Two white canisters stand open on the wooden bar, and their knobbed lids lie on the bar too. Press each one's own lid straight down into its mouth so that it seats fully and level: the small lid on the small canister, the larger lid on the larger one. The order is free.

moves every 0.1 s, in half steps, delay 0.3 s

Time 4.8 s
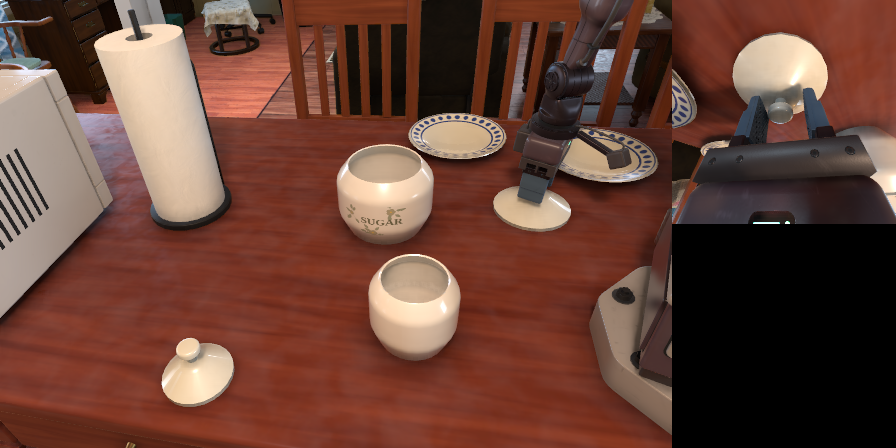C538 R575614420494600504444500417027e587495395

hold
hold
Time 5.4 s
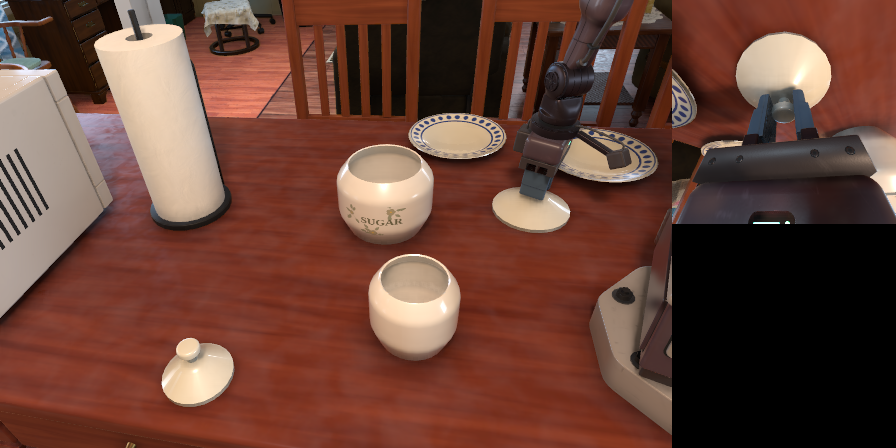C538 R575614420494600504444500417024e587494395

R460420498500498500500
R449422499
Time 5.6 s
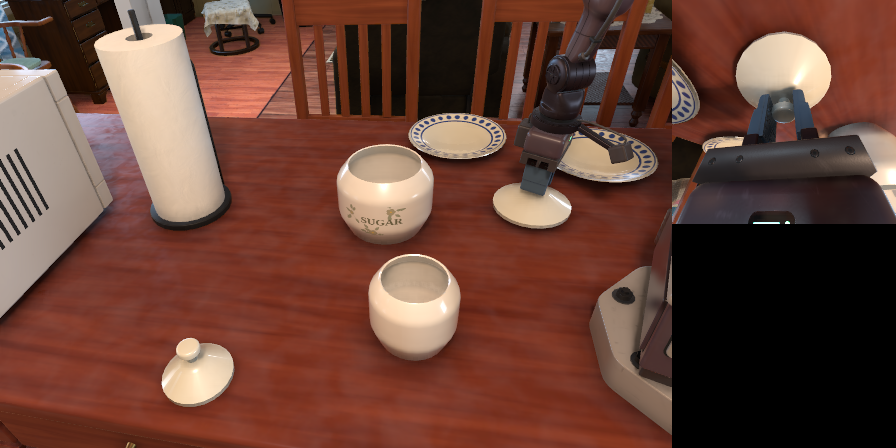C538 R575609420494600504444500417024e588490390

R436428500500498500500
R426436498
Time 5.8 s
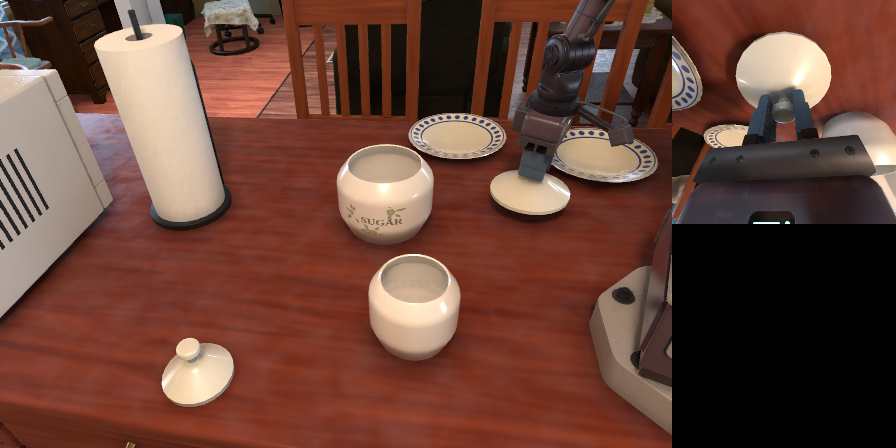C538 R571601420494600504444500417024e587485383

R418446498
R411456497
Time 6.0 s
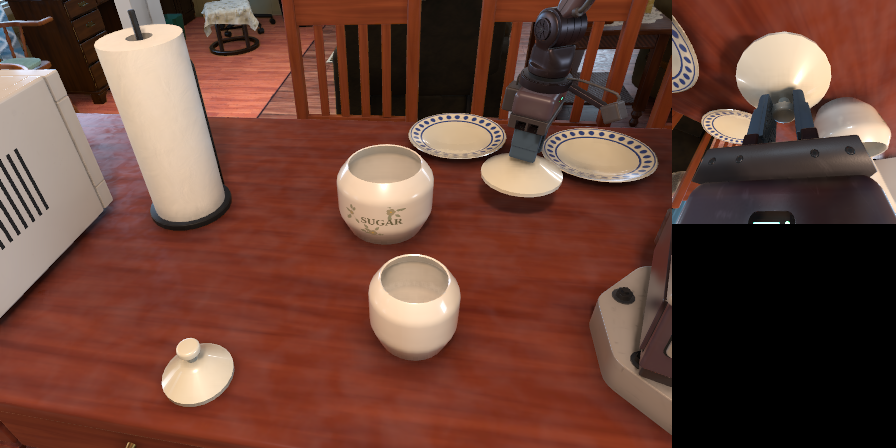C538 R565592420494600504445500417024e585481377

R408466497500498500500
R407474498
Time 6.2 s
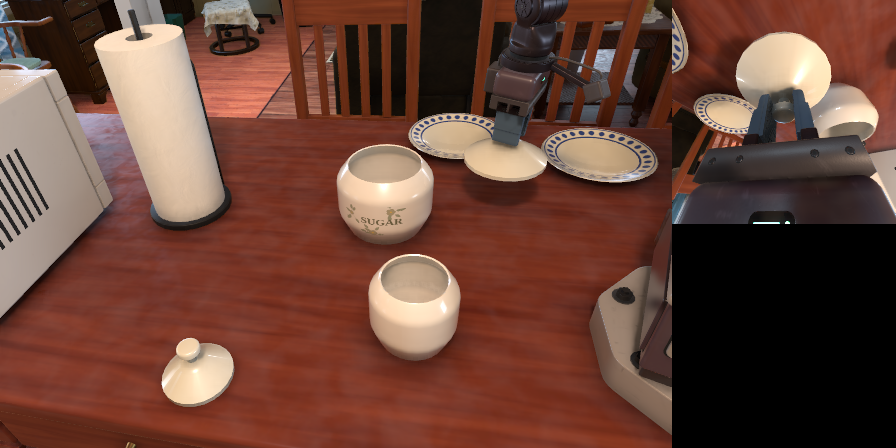C538 R556585420495600504445500416024e583480374

R404484497501498502500
R402490498
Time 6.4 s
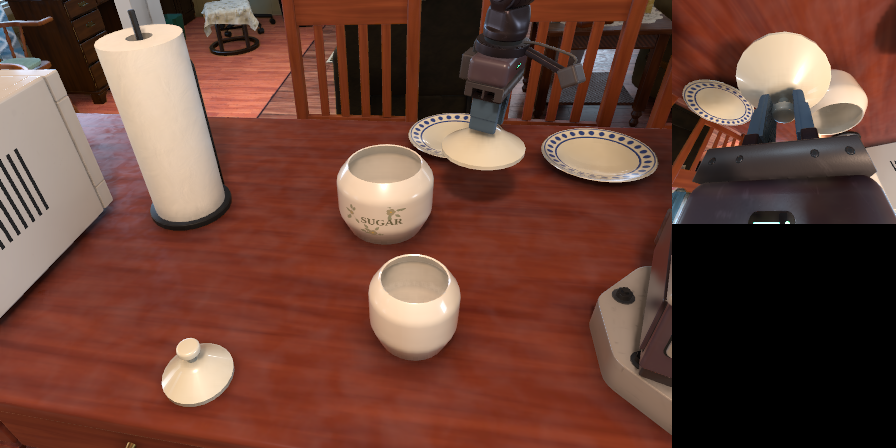C538 R546581419495600504445500416024e579481373

R407498498501498502500
R417506499
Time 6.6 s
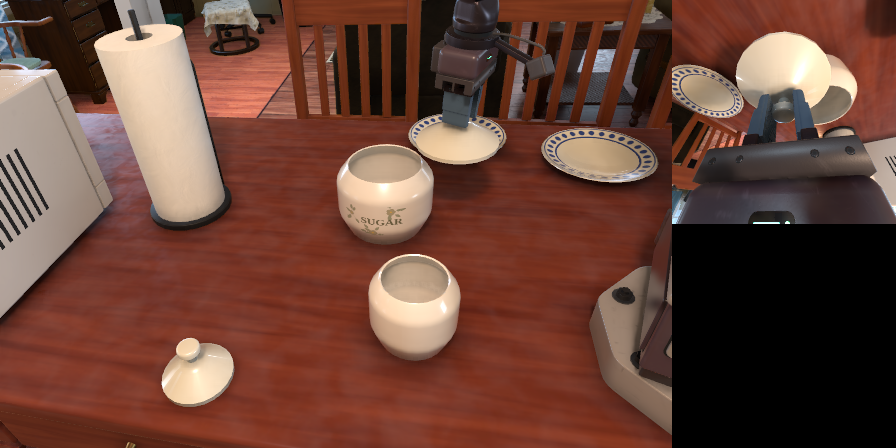C538 R536578419495600504446501416024e575482373

R440512500
R465516499500498500500
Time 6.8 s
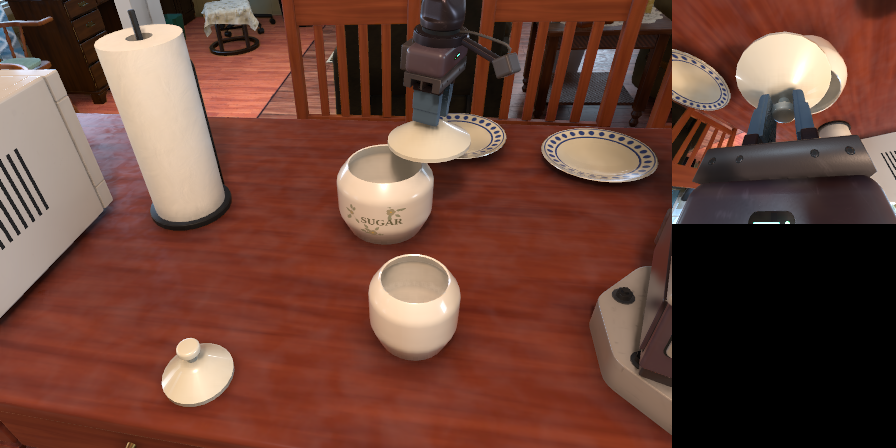C538 R525577419494600504447501415024e570485374

R486510499
R496502500
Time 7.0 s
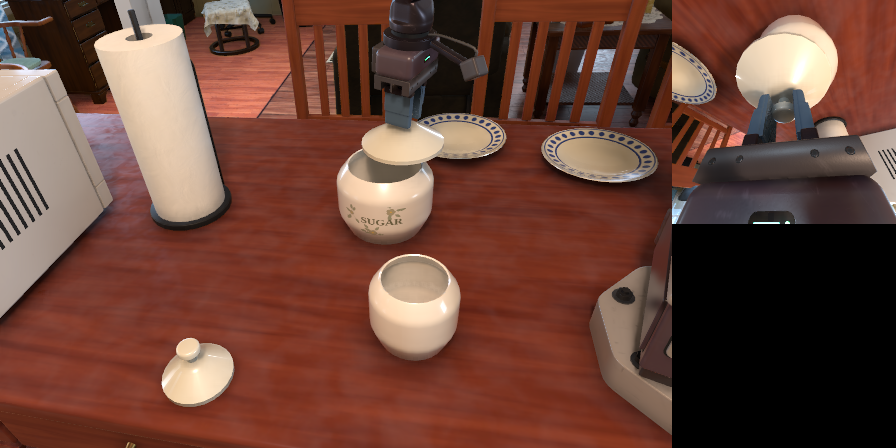C538 R516578418494600504447501415024e565488376

R500500500
hold
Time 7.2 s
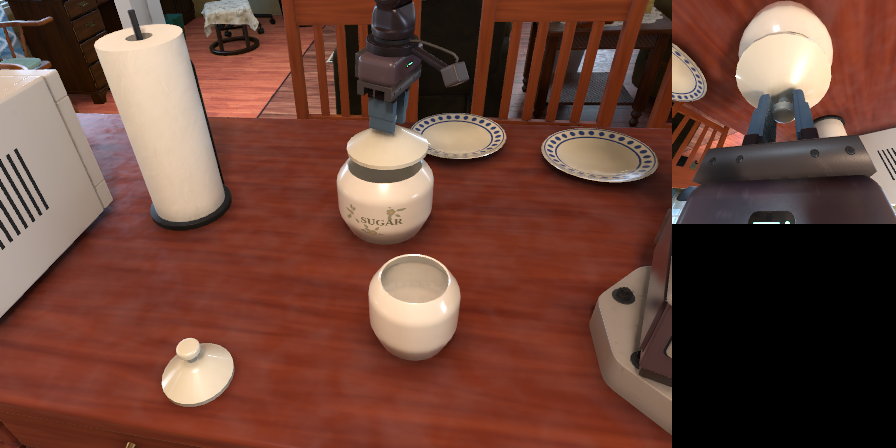C538 R513580418495600504448501415024e564490376

hold
hold
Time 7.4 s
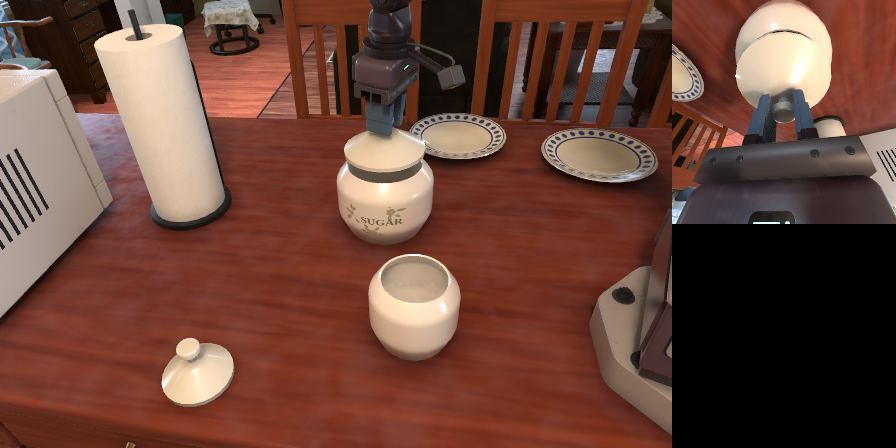C538 R513580418494600504448501415024e564490376

R500512500498500501500
R500524500
R502524499
R500520500
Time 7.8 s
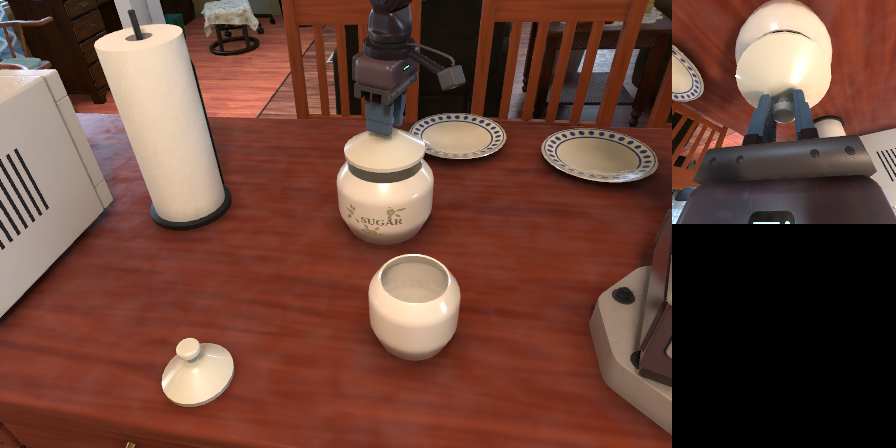C538 R513580418494600504448500415024e564490377

R502520499
R501518497
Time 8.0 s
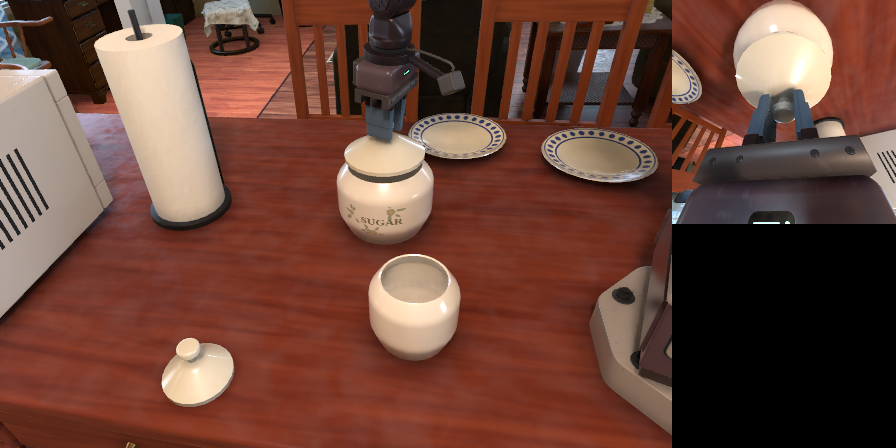C538 R513584418494600503448500415024e563491378

R502524496
R504532495
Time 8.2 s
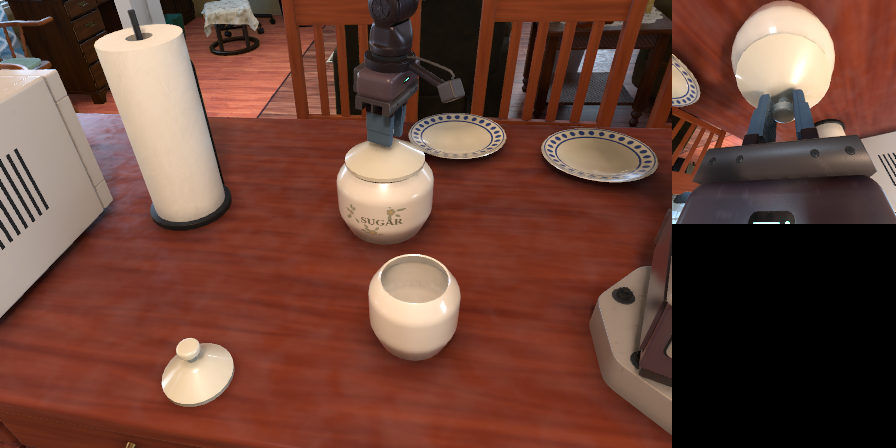C538 R513586418494600503448500415024e562492378

hold
R506534494
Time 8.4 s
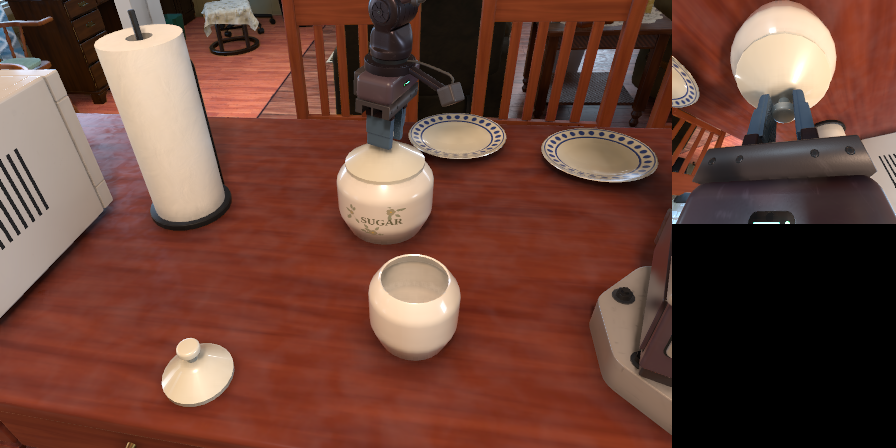C538 R513586418493600504448500415024e562492378

hold
hold
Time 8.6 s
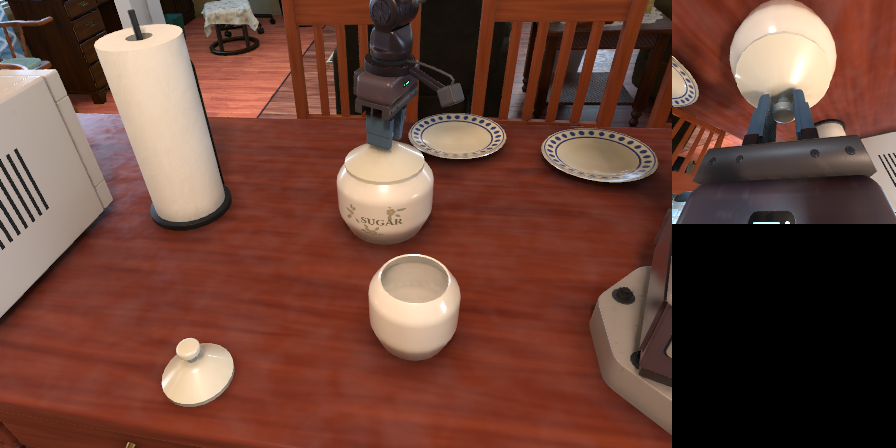C538 R513586418493600504448500415024e562492378

R504522495
R503510498
R502504499
R502502499498500497536
hold
